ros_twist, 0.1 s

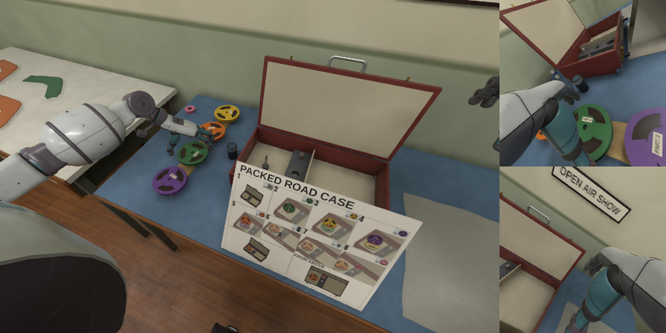R 637 -274 415, 0 0 -100, 100 0 0, 119, tips 21 -14 152, 30 130 154, 6 130 155. L 594 469 55, 1 -1 -100, -61 79 -1, 119, tips 21 25 145, 30 -140 147, 6 -141 148. Base. Head 23 52. Camera 176 30 653, 57 24 -79, 39 -92 0

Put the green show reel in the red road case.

right_twist: {linear: {x: 0.000, y: 0.000, z: 0.000}, angular: {x: 0.00, y: 0.00, z: 0.00}}
right_gripper: {position: 0.119}
right_thumb: {thumb_x: 0.000, thumb_y: 0.000, thumb_z: 0.000}
right_index: {index_x: 0.000, index_y: 0.000, index_z: 0.000}
right_middle: {middle_x: 0.000, middle_y: 0.000, middle_z: 0.000}
left_twist: {linear: {x: -0.002, y: 0.003, z: -0.052}, angular: {x: 0.00, y: 0.00, z: 0.00}}
left_gripper: {position: 0.119}
left_thumb: {thumb_x: 0.000, thumb_y: 0.000, thumb_z: 0.000}
left_index: {index_x: 0.000, index_y: 0.000, index_z: 0.000}
left_middle: {middle_x: 0.000, middle_y: 0.000, middle_z: 0.000}
cmd_vel: {linear: {x: 0.000, y: 0.000}, angular: {z: 0.00}}
head: {pan: 0.00, tilt: 0.00}
